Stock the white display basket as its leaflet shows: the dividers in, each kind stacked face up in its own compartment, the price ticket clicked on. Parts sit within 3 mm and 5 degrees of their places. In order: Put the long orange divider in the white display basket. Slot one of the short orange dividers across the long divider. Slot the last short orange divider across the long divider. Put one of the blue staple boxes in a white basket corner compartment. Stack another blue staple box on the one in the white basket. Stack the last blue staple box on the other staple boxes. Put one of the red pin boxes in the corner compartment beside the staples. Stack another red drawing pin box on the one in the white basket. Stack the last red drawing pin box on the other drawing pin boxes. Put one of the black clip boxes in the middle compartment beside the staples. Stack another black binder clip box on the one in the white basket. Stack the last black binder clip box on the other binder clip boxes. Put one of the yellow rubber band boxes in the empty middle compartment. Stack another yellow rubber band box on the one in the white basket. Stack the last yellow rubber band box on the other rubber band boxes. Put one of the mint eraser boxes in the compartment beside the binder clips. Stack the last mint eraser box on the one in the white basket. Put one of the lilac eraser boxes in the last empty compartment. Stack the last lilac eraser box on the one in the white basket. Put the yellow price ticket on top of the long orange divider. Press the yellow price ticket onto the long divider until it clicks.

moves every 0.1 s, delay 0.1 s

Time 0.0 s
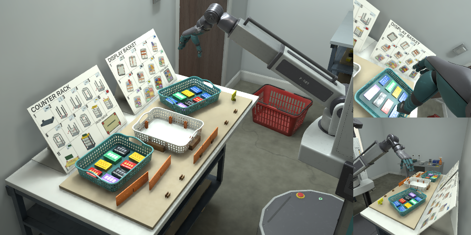C534 R516709695500600501424499565093t515490622i521603619m504605623r487605619l472601598e560671673

R500500502
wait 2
Re500499499
R501501501
Re501500500
Re501499499
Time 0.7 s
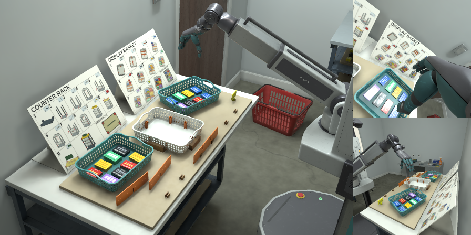C534 R516709695500600501424499565093t515490622i521603619m504605623r487605619l472601598e560671673

Re501498500
Re500499499
Re501497499
Re501498500
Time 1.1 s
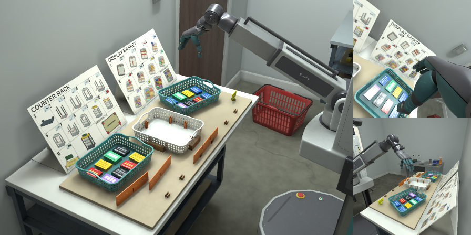C534 R516709695500600501424499565093t515490622i521603619m504605623r487605619l472601598e561671673

Re501498499
Re501498500
Re501497500
Re501497499
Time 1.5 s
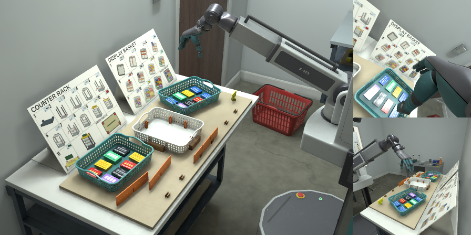C534 R516709695500600501424499565093t515490622i521603619m504605623r487605619l472601598e561670672

Re501497500
Re501497500
Re501497500
Re501497500
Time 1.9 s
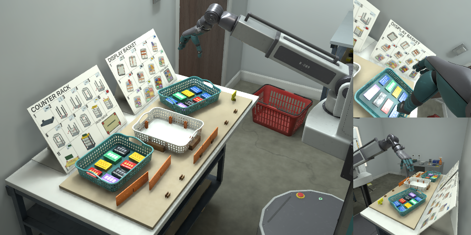C534 R516709695500600501424499565093t515490622i521603619m504605623r487605619l472601598e562668672

Re501497500
Re501497500
Re501497500
Re501497500
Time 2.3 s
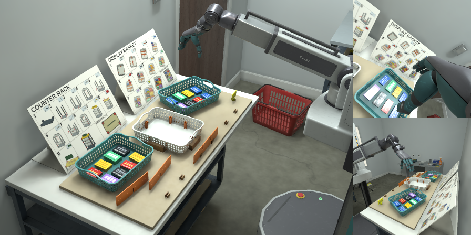C534 R516709695500600501424499565093t515490622i521603619m504605623r487605619l472601598e562667672

Re501497499
hold
R500498501e500497499
hold
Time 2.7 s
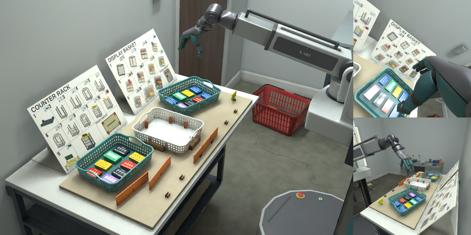C534 R516709695500600501424499565093t515490622i521603619m504605623r487605619l472601598e563666672

Re500498500
R501500502
hold
hold
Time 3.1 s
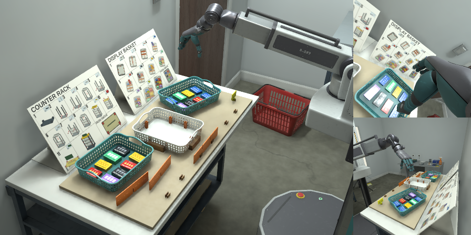C534 R516709695500600501424499565093t515490622i521603619m504605623r487605619l472601598e563665672

hold
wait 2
Rr500497501
Ri501500500m501500500r500478503l501490505
Ri502500500m502500500r501450493l503466506
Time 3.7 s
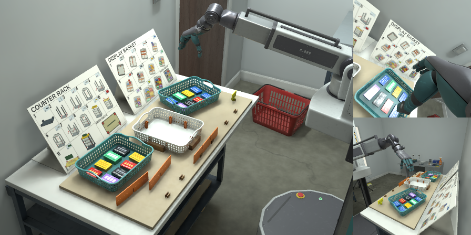C534 R516709695500600501424499565093t515490622i521603619m504605623r487605620l472601598e563665672

Ri502500500r503435467l507442491
Rr503452460l508446473
Rr502479469l506465468
Rr501494485
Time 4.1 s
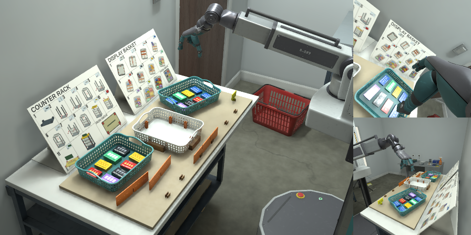C534 R516709695500600501424499565093t515490622i523603619m506605623r490535589l478539587e563665672

Rr501498493l502498493
R501501500t500503500i500498501m500498500r501498496l501500496
R502503495t500506500i500495502m500494500
R503507488500499500500t500509500i500492502m500491500
